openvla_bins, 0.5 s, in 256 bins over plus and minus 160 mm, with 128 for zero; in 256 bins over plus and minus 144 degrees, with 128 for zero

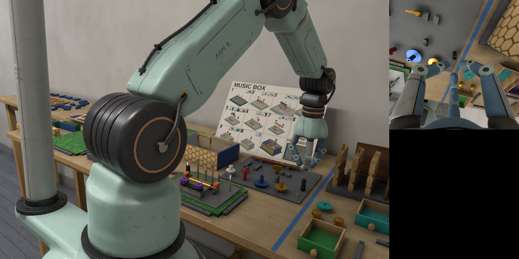R 335 103 908, -1 95 30, 68 23 -70, 22, tips 0 -19 147, 17 9 147, -17 9 147. Base. Camera 466, 1 -95 -30

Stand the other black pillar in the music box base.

128 150 135 128 128 128 42 128 127 128 128 129 128 128 128 128 128 128 128
